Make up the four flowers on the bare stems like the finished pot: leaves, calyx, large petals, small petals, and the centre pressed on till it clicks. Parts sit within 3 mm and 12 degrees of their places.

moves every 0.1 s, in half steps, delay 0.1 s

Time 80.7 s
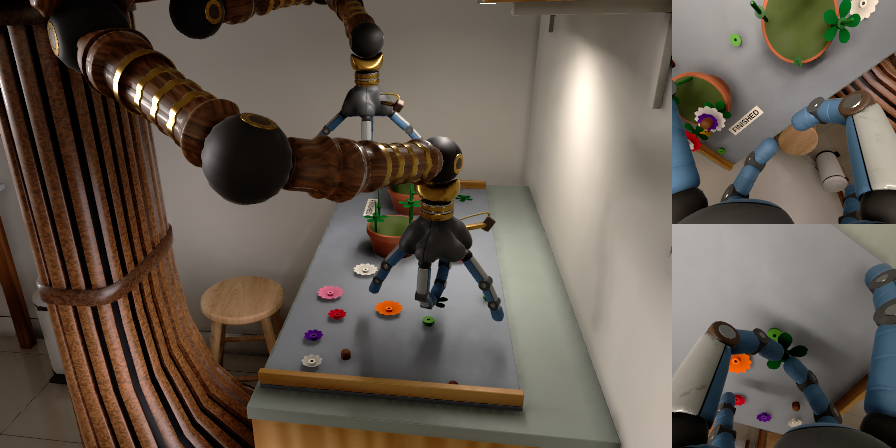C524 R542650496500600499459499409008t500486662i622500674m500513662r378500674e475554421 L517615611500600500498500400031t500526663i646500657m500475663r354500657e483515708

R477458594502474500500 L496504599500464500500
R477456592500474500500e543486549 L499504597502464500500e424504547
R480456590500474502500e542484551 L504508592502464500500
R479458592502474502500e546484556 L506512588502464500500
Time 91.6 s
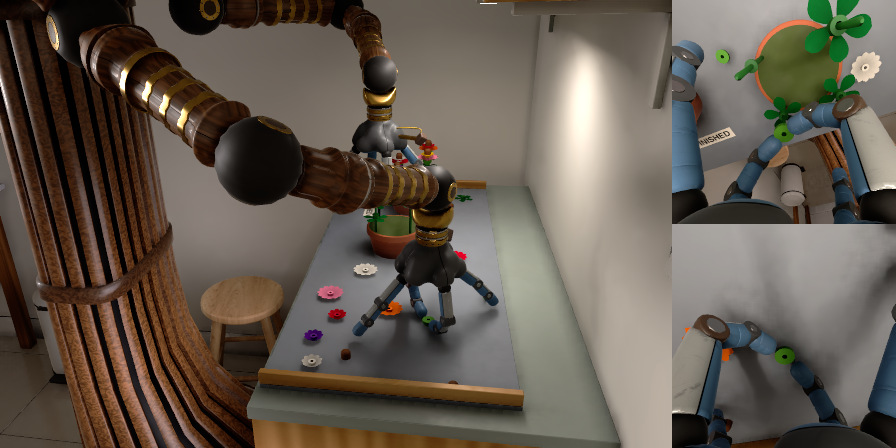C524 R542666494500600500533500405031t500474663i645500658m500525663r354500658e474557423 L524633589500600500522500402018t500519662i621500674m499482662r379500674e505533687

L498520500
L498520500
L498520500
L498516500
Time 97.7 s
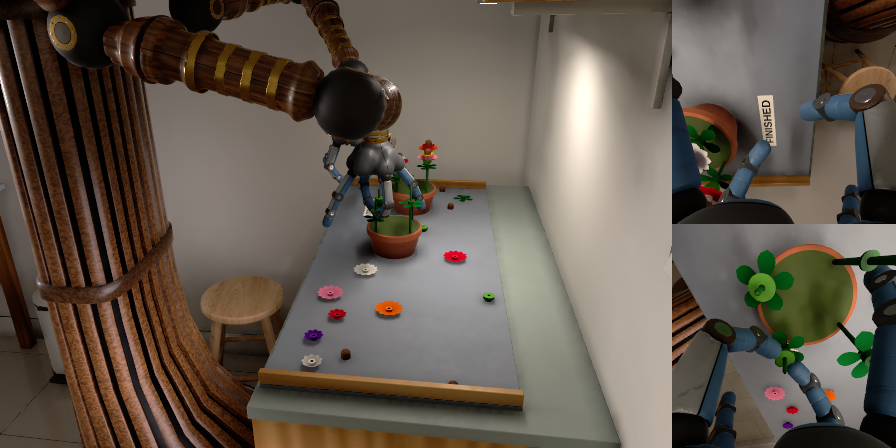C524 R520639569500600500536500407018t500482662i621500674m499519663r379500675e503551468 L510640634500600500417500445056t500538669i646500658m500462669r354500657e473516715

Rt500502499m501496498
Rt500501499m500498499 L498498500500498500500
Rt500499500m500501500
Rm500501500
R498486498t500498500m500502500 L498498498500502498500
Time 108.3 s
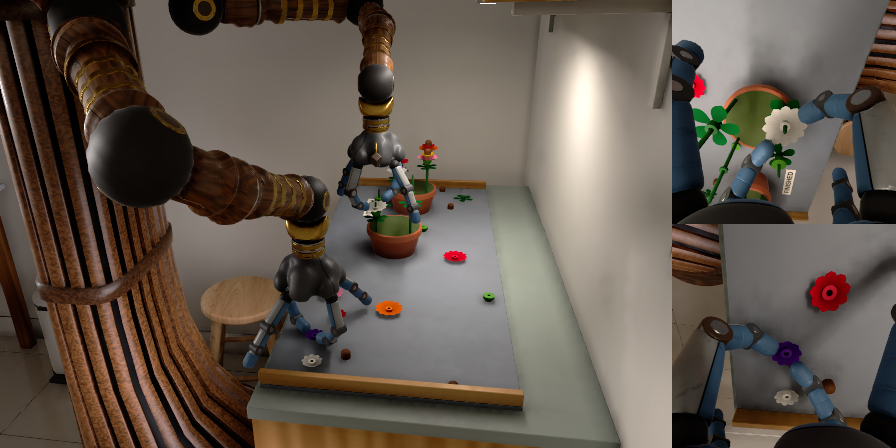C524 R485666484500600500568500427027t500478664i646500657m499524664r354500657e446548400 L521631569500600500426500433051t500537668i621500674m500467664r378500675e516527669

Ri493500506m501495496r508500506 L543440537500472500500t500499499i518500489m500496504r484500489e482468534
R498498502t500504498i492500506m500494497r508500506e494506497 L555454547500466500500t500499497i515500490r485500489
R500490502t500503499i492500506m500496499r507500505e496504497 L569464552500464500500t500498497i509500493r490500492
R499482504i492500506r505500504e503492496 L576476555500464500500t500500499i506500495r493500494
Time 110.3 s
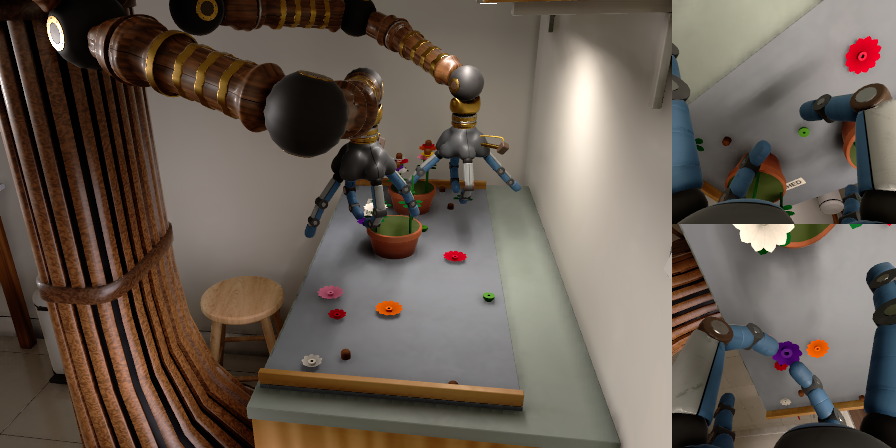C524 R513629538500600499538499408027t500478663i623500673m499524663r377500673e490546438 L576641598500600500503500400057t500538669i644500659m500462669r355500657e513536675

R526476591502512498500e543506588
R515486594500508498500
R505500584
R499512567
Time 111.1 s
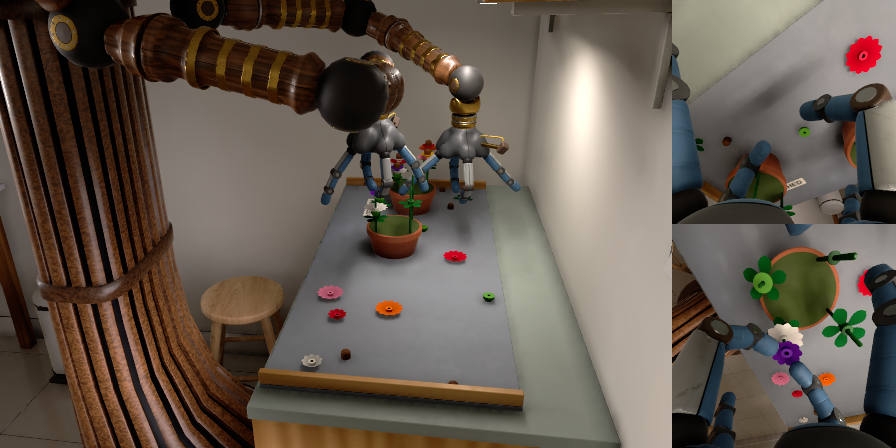C524 R520627569500600499529499404027t500478663i621500674m499524663r379500674e504547467 L576641598500600500503500400057t500538669i644500659m500462669r355500657e513536674

Ri506500497r494500497
Ri507500496r493500496
Ri506500497r494500497
R496498497
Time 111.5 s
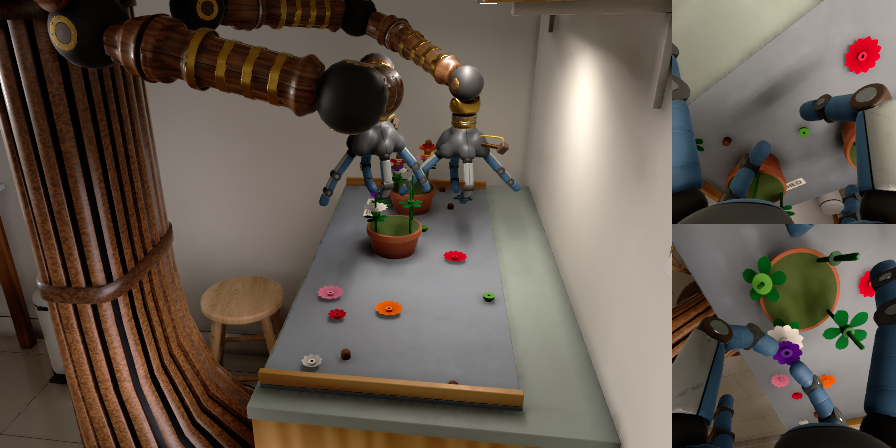C524 R521628569500600500529500404027t500477663i627500672m500524663r373500671e504548467 L576641598500600500503500400057t500538669i644500659m500462669r355500657e513536674

L497496495
Ri501500499m500496498r499500499 L497496493
hold
hold
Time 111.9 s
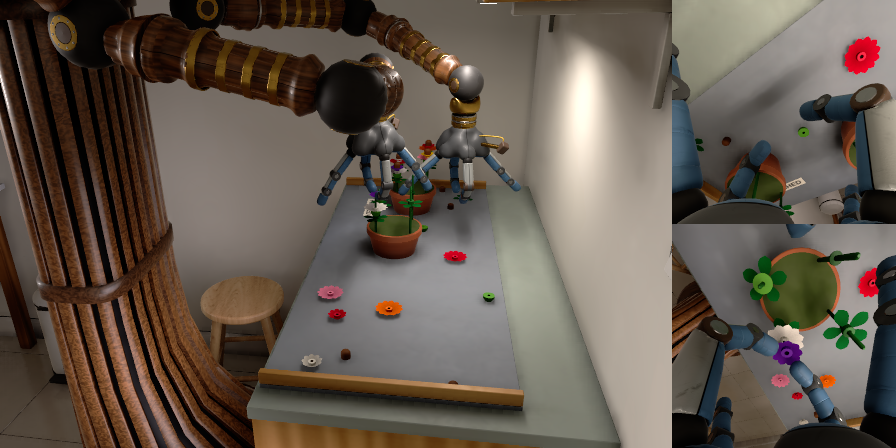C524 R520628569500600500529500404027t500477663i631500669m500524663r370500669e504548467 L576640597500600500503500400057t500538669i644500659m500462669r355500657e513536674

hold
R492500497
R489500494
R493502495
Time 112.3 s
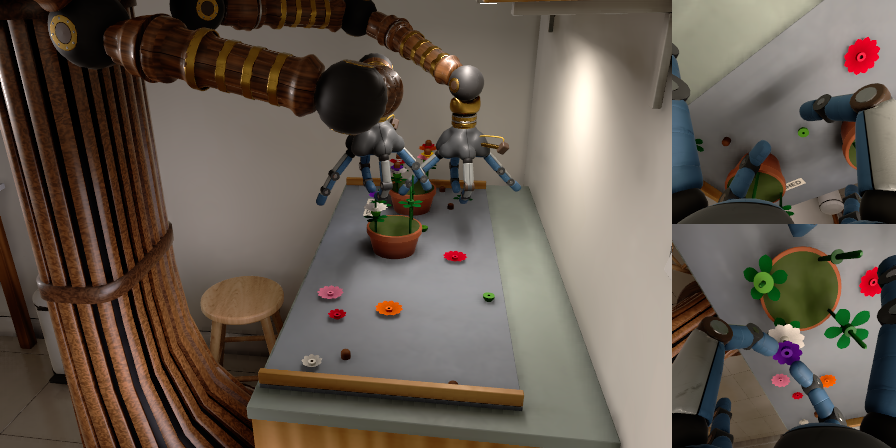C524 R519628569500600500529500404027t500477663i631500669m500524663r369500669e504548466 L576640597500600500503500400057t500538669i644500659m500462669r355500657e513536674

R496506497
R498508500
R498506500
R496506497
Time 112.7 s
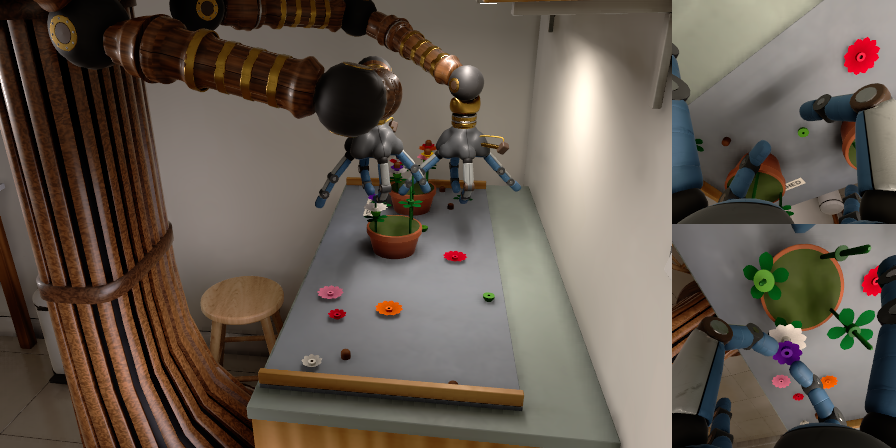C524 R519629569500600500529500404027t500477663i631500669m500524663r369500669e503549466 L576640597500600500503500400057t500538669i644500659m500462669r355500657e513536674

R496508497
R496510497
R498512498
R498512498
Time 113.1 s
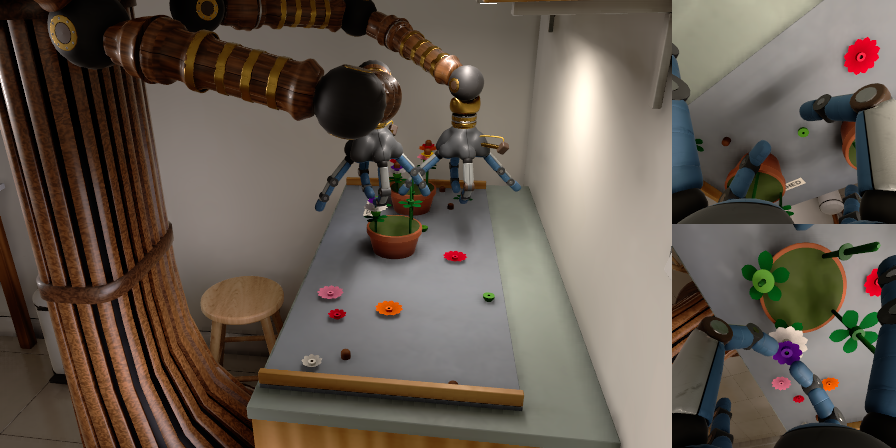C524 R519632568500600500529500404027t500477663i631500669m500524663r369500669e503550466 L576640597500600500503500400057t500538669i644500659m500462669r355500657e513536674

R498510500
hold
hold
hold
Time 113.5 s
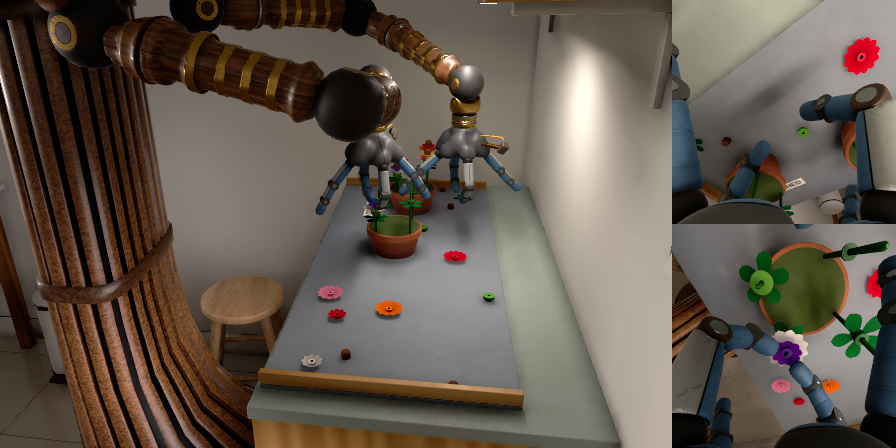C524 R519633569500600500529500404027t500477663i631500669m500524663r369500669e503551467 L576640597500600500503500400057t500538669i644500659m500462669r355500657e513536674

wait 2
R497500495
R495500495
hold
Rm499496498r499500500
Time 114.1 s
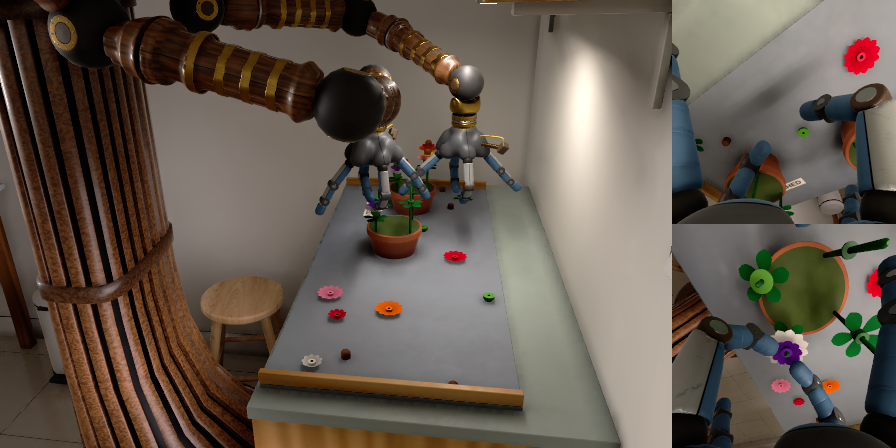C524 R519633568500600500529500404027t500477663i631500669m500524663r369500669e503551466 L576640597500600500503500400057t500538669i644500659m500462669r355500657e513536674

hold
Ri499500501m498496497r501500501
Rt500502499i499500500m499498498 Lt500496495i502500498m500505493
Rt500501500i500500499m501500500r501500500 L496498499500498500500t500489494m500511494
Rt500499500i501500499m500501500r500500499 L492502499m500506498
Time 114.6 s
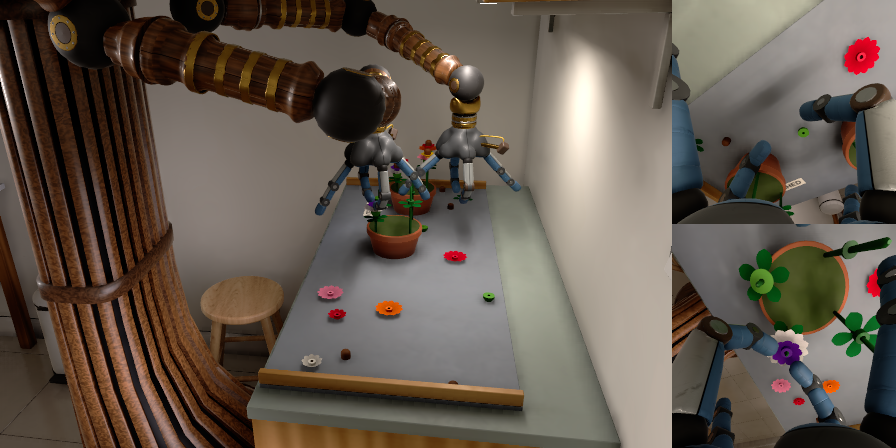C524 R519633568500600500529500404027t500477663i631500669m500523663r369500669e503551466 L576640597500600500503500400054t500537668i644500660m500463667r355500657e513536674

Rt500498500m500502501r499500499 L486508500500504500500t500501501i501500499m500500501r501500502
R498490498t500497500m500503500 L471520503502508502500t500507502i503500497m500503499r499500500
R498476498t500497500m500504500 L454534509501512504500t500501499i503500497m500505498
R500464488t500493500i506500496m500507500r493500496 L442546511499516506500
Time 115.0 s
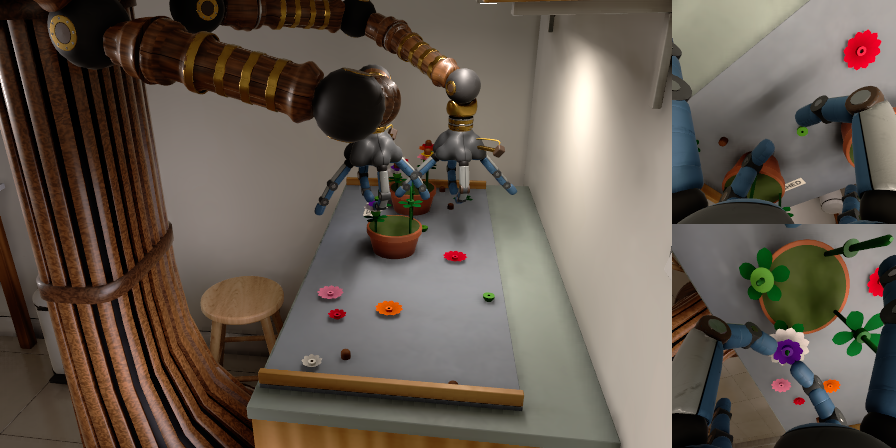C524 R519632568500600500529500404032t500475663i632500668m500526663r369500668e503549466 L571644598499600501500501400044t500534665i643500661m500470664r354500657e511538676

R501456470i509500494r490500493e495484471 L435554514499516506500t500496498
R503464444i510500493r490500492e486488451 L440554511501512506500t500497499
R506486414i508500494e473490427 L450546506501510504500t500498499m500502499
R505506395i505500496e461500413 L465536504499506504500t500497498i501500499m500505497r503500502
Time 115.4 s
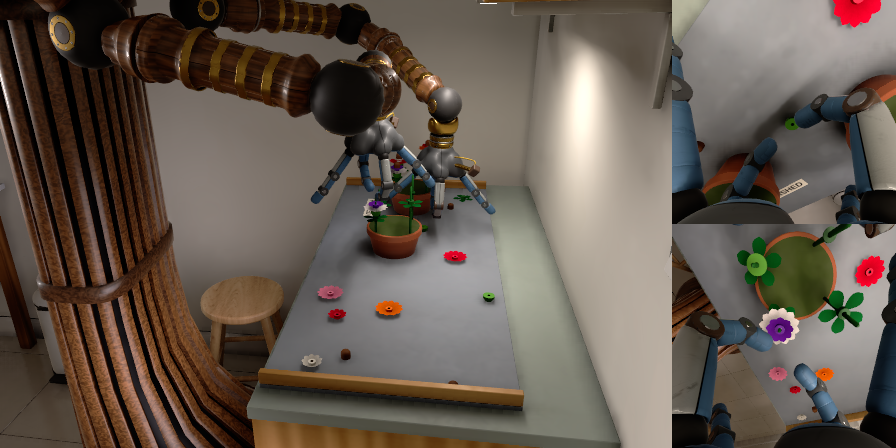C524 R520625562501600500529500404044t500468663i640500663m500532663r361500664e501547459 L560655601495600501490500401036t500530663i642500661m500474663r354500657e509542679

R499518392500502502500i503500497 L479524503t500499500i504500497m500501500r501500500
R490526397500504502500 L489512502t500498500i503500498m500502499r501500500
R484530398500506500500 Lt500498499i498500501m500503498r501500501
R482532400498506500500i504500496 Lt500500501i502500498m500499500r494500495
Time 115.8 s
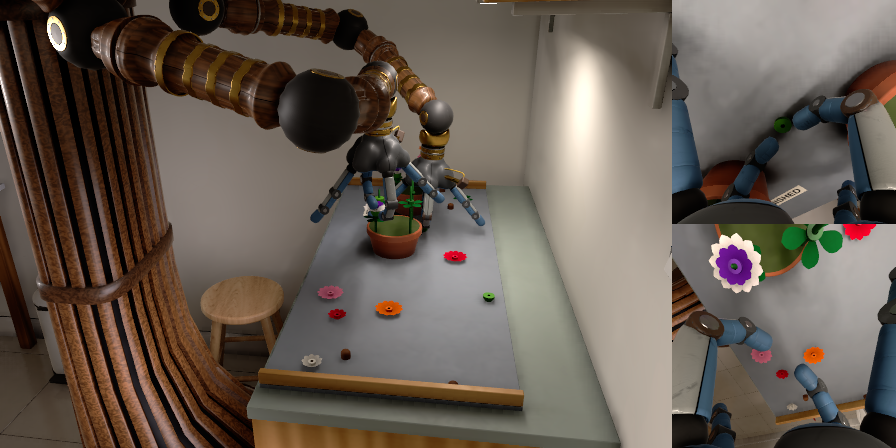C524 R520628539500600500528500404044t500468663i643500660m500532663r361500664e491547439 L555661602493600501487500401031t500527662i644500659m500476662r360500663e507546681

R480534400498504500500e437512427 L496498499t500499501i504500496m500497502r495500496
R480534400500504500500e431514428 Li505500496r495500496
R482534400e430508432 Li505500496r497500497
R484534400e431502438 Li504500496r498500498
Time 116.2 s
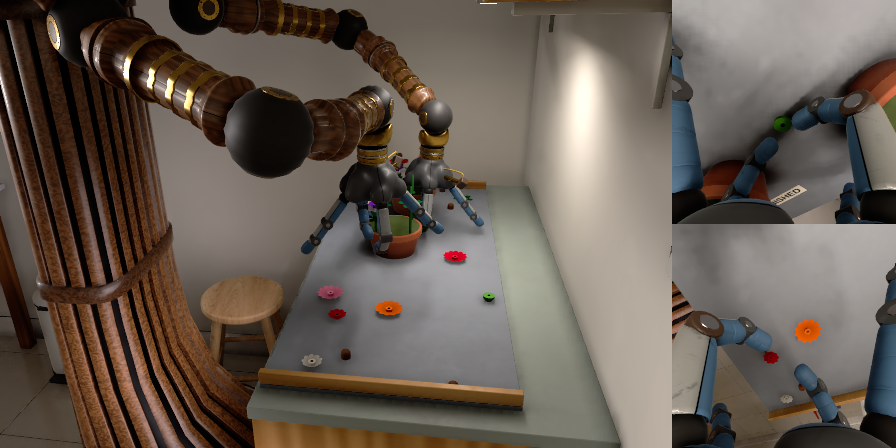C524 R515637514500600501524500403044t500468663i643500660m500532663r361500664e472549417 L554661602493600500487500401031t500526663i643500660m500475663r356500659e507546681

R486534400e432498445 Li502500498
R482534400e431500450 Li503500497r497500497
R477536401
R469538406498502500500
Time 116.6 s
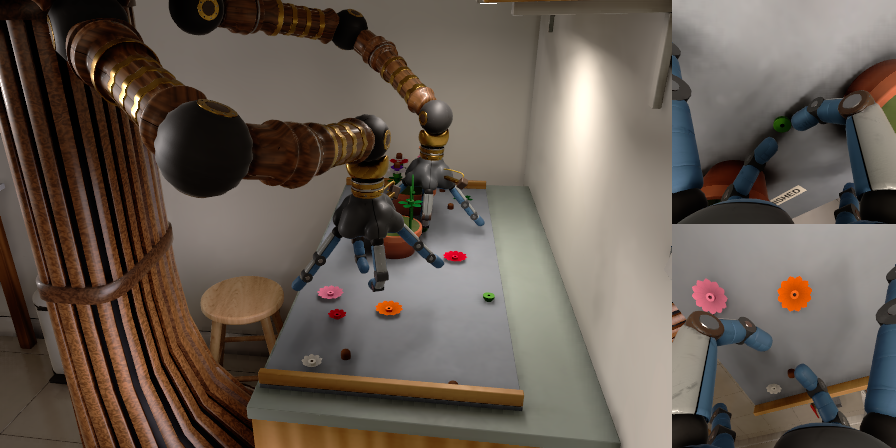C524 R511645492500600500524500403044t500468663i643500660m500532663r361500664e454549405 L554661602493600500487500401031t500526663i644500660m500475663r356500660e507546681

R460540410498504500500
R458542422500504500500
R461544437500504500500e441514478
R470540457498504500500e461518490
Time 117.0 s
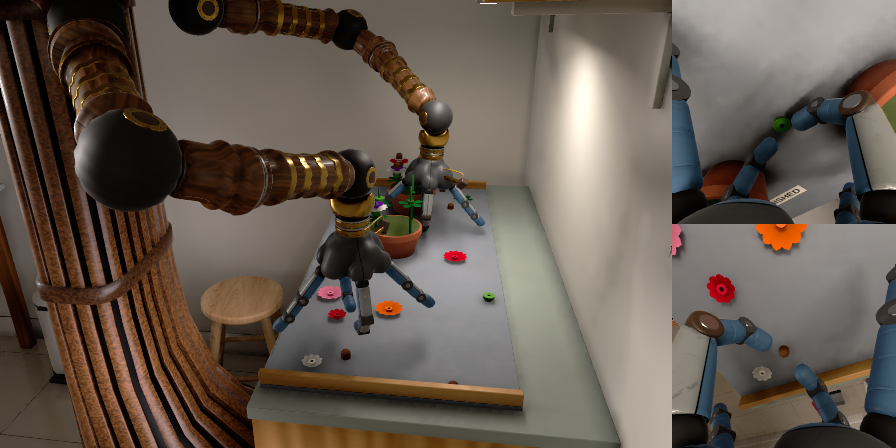C524 R504653475500600500522500402044t500468663i643500660m500532663r361500664e441549398 L554661602493600501487500401031t500526663i644500660m500475663r357500660e507546681

R483530479e484518499
R493518495
hold
R500500500
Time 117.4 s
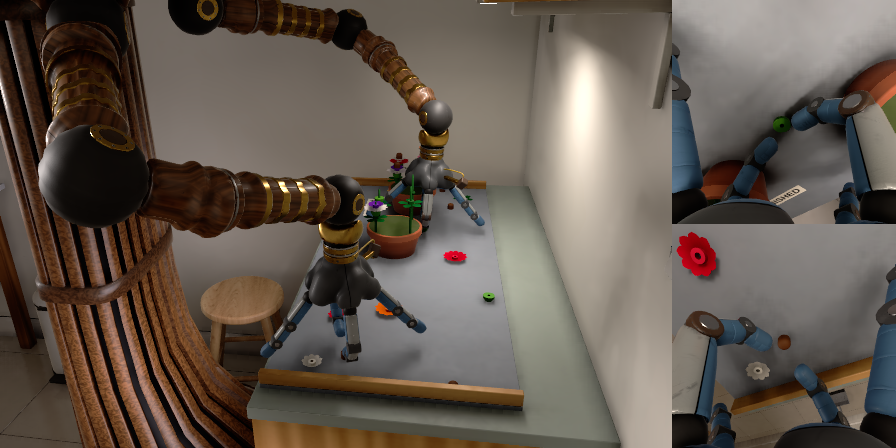C524 R500661468500600500520500402044t500468663i643500660m500532663r361500664e435552396 L554661602493600501487500401031t500526663i644500660m500475663r357500660e507546681

hold
hold
R498498502
hold
R497498504 L499500504
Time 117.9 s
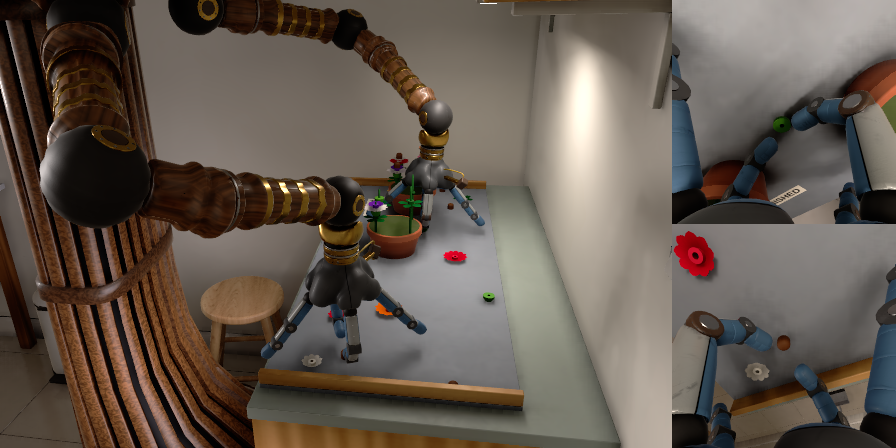C524 R500661468500600500520500402044t500468663i643500660m500532663r361500664e435552396 L554661602493600501487500401031t500526663i644500660m500475663r357500660e507546681

hold
hold
R500498502
hold
L498500502
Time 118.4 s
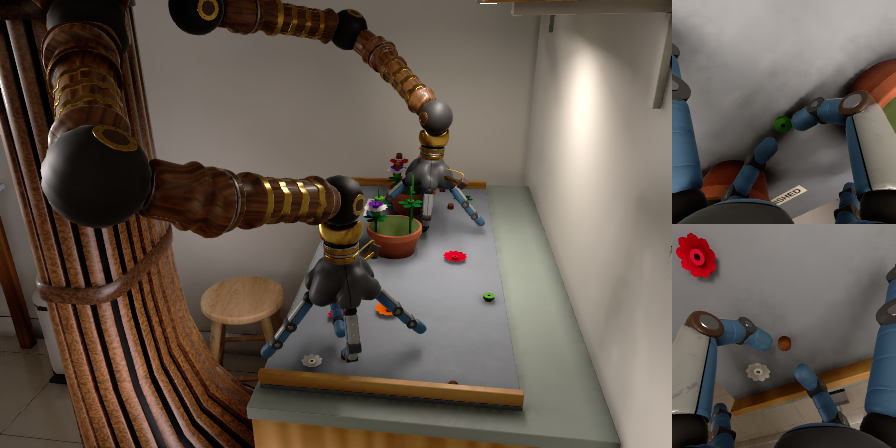C524 R500661469500600500520500402044t500468663i643500660m500532663r361500664e435552397 L554661602493600501487500401031t500526663i644500660m500475663r357500660e507546681

L497508504
L495516505
L495518505
L497516506
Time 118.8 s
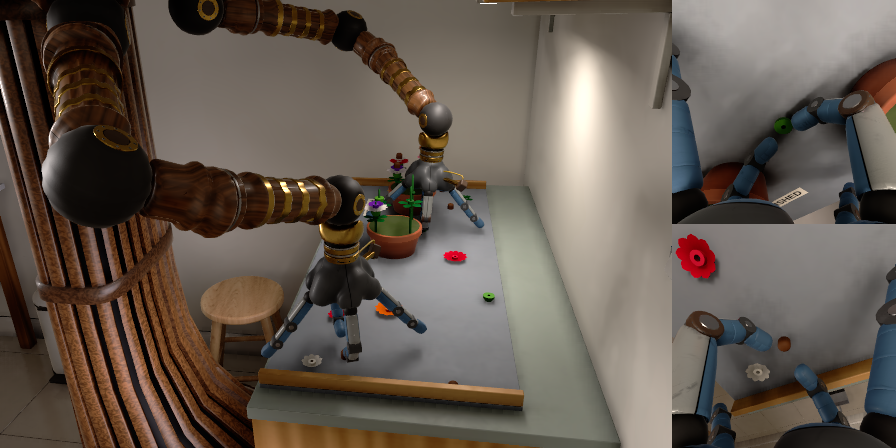C524 R500661469500600500520500402044t500468663i643500660m500532663r361500664e435552397 L554663603493600501487500401031t500526663i644500660m500475663r357500660e507547681

L497510504
L498506502
hold
hold
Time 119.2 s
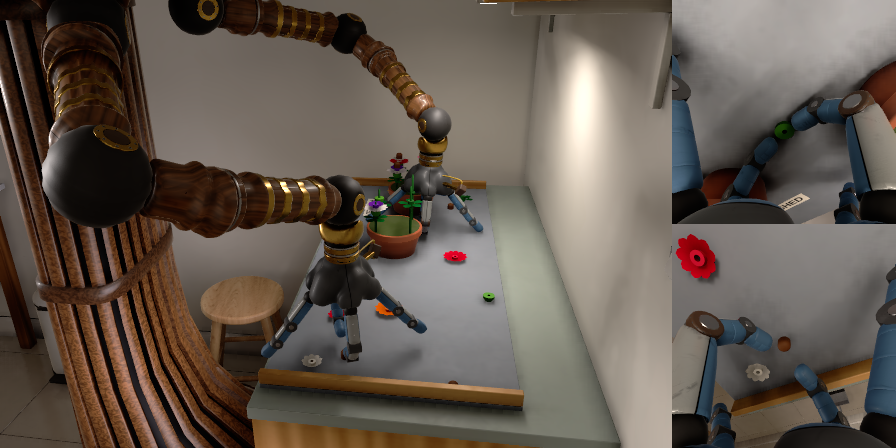C524 R500661469500600500520500402044t500468663i643500660m500532663r361500664e435552397 L554666604493600501487500401031t500526663i644500660m500475663r357500660e506549681

hold
L498502502t500495500i502500498m500505500r497500497
L498504502
Lt500495500m500505500
Lt500495500m500505500r497500497
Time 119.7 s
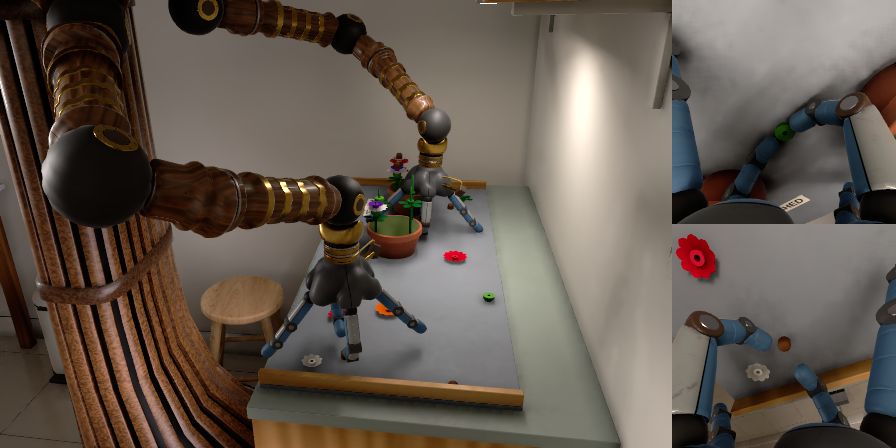C524 R500661469500600500520500402044t500468663i643500660m500532663r361500664e435552397 L554666604493600501487500401024t500522663i644500659m500478663r357500660e506549681

Lt500495500m500505500
Lt500499499m500502498r497500497
Lt500498497i499500501m501505495r499500499
Li495500504r503500503
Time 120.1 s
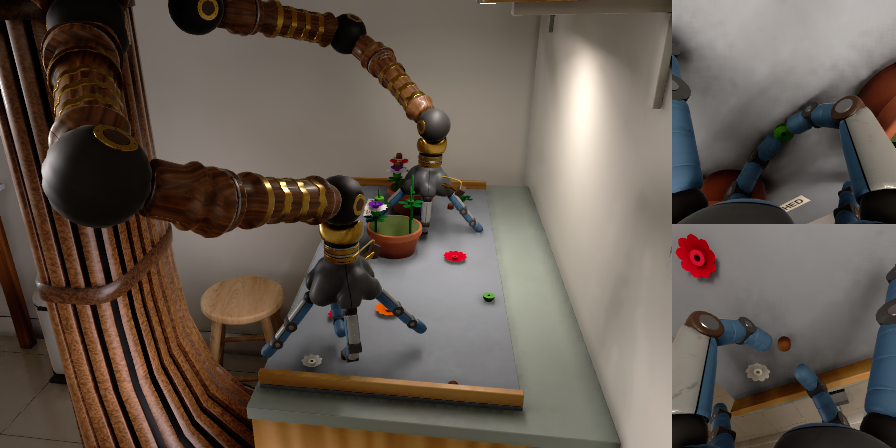C524 R500661469500600500520500402044t500468663i643500660m500532663r361500664e435552397 L554666604494600501487500401019t500519664i644500659m499480664r358500661e506549681

Lt500496498i492500506m500506497r506500504
Li491500507m500505498r506500504
L498492500r506500505
L498480498502500502500i492500506r508500505
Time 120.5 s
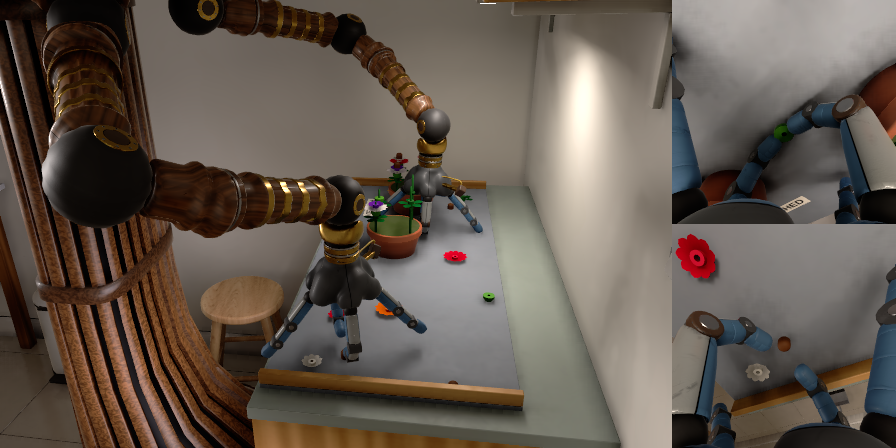C524 R500661469500600500520500402044t500468663i643500660m500532663r361500664e435552397 L554666604494600500487500401018t500519663i642500661m500481663r365500666e506549681

L503460492i492500506r508500505
L508440485i492500505r505500503
L510420477500502502500i492500505r505500503
L510408475500504500500t500497497i493500505r505500503
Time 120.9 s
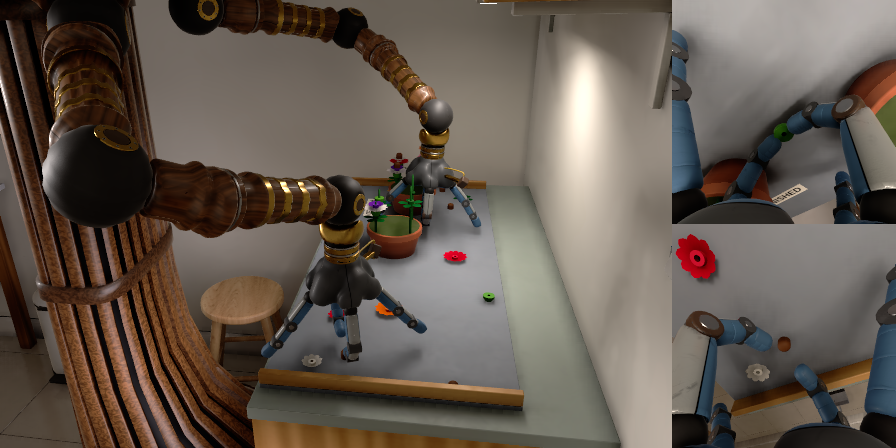C524 R500661469500600500520500402044t500468663i643500660m500532663r361500664e435552397 L555656601493600501487500401018t500519663i631500669m500481663r373500671e508541680

L510402473500506500500i493500504r504500502e514454490
L503404470500510500500
L490416462498518500500i499500500r502500501
L478430450498522498500i498500501
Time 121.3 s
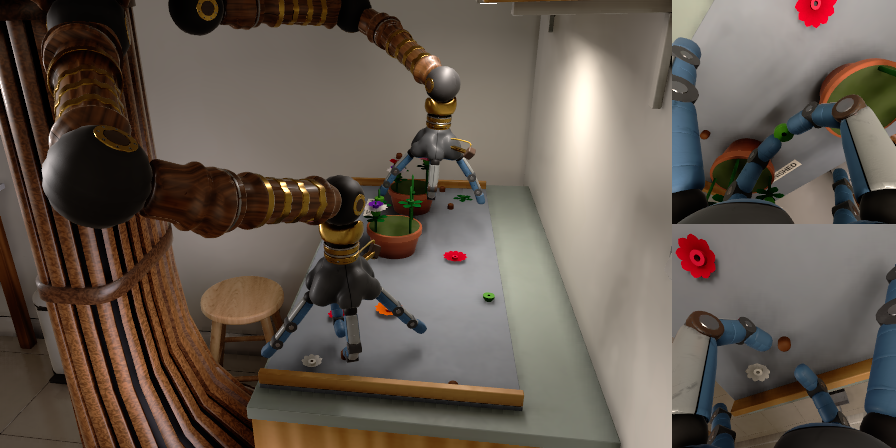C524 R500661469500600500520500402044t500468663i643500660m500532663r361500664e435552397 L557635594494600501480500402018t500519662i623500674m500481663r378500674e511530679

L472438435498520498500
L467444426498520498500
L459448425499522496500
L451454427499522496500
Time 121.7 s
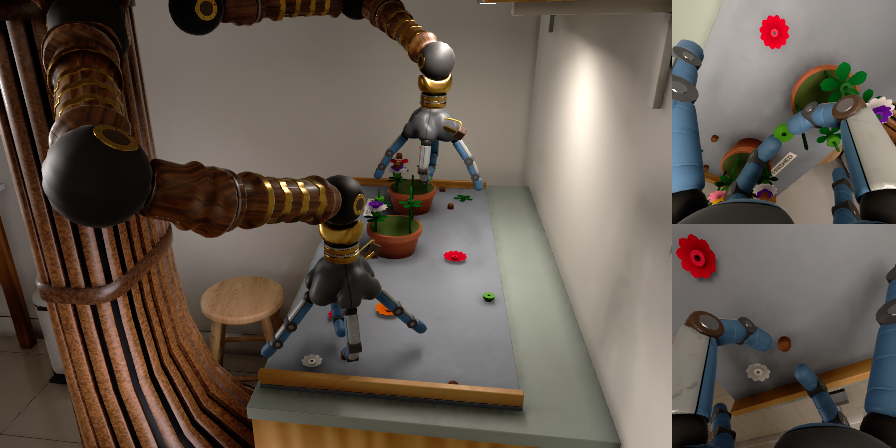C524 R500661469500600500520500402044t500468663i643500660m500532663r361500664e435552397 L552623582496600501467500406018t500519662i621500675m500481663r379500675e514524673

L451468437498518498500
L460486449498512498500
L475502468
L488512486
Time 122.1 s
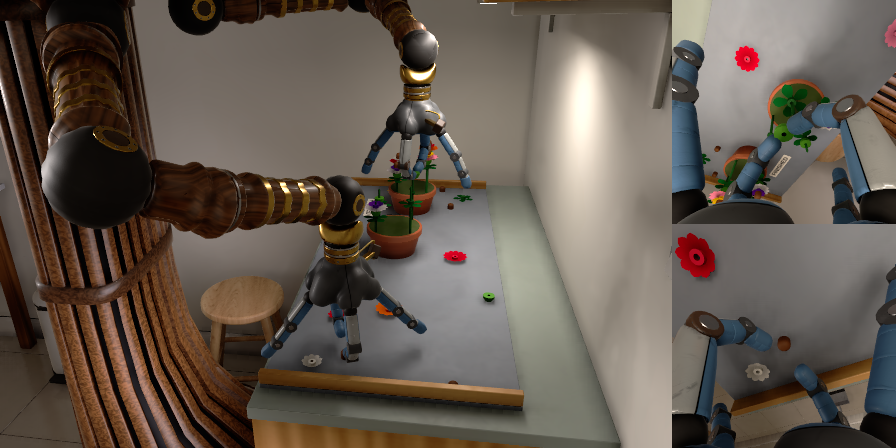C524 R500661469500600500520500402044t500468663i643500660m500532663r361500664e435552397 L542616567500600501454500411018t500519662i621500675m500481663r379500675e518520665

L496510497
hold
L497500504
hold
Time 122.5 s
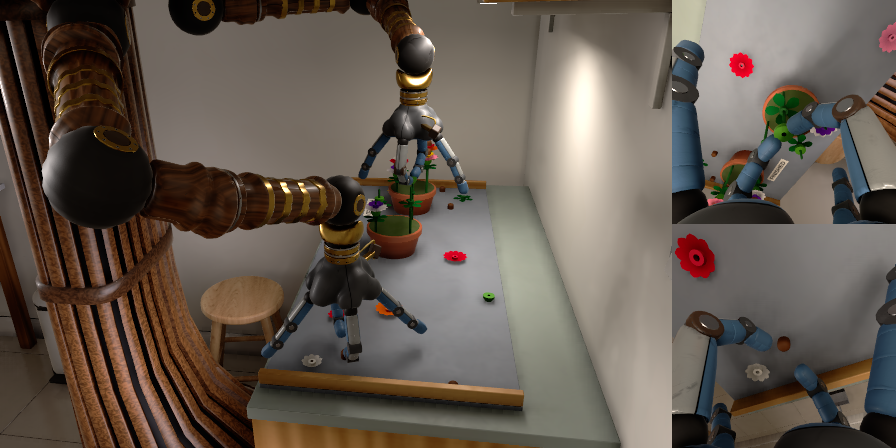C524 R500661469500600500520500402044t500468663i643500660m500532663r361500664e435552397 L541618565500600500454500411018t500519662i621500675m500481663r379500675e519521664

hold
hold
R500508502500502500500t500506500i503500497m500494500r493500494 L498502502
R500518502 L497506504
R497520504t500506499m500494499 L497510504
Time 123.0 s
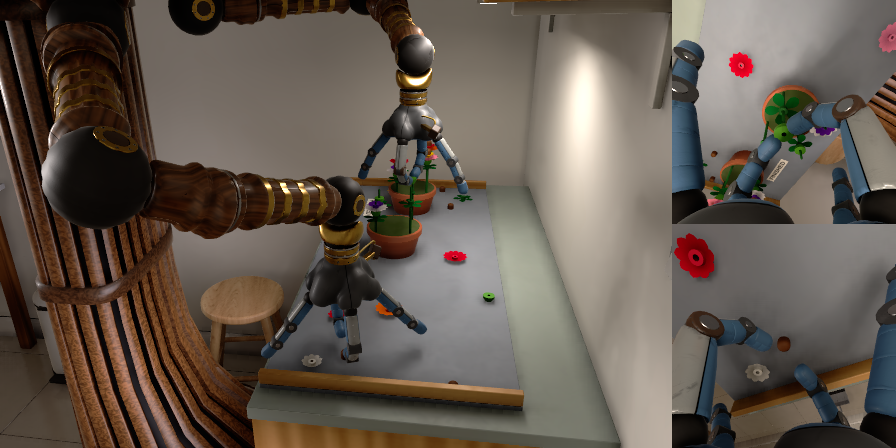C524 R500662469500600500519500402042t500470663i643500660m500531663r360500663e435553397 L540619565500600500454500411018t500519662i621500675m500481663r379500675e519522664

R497516504t500501499m500498499 L498508502
R500510502t500502499i502500498m500496498r501500501 L498508502
R500504502t500502500i504500496m500498500r500500499 L498508502
R498502502t500501500i504500496m500498499 L498512502
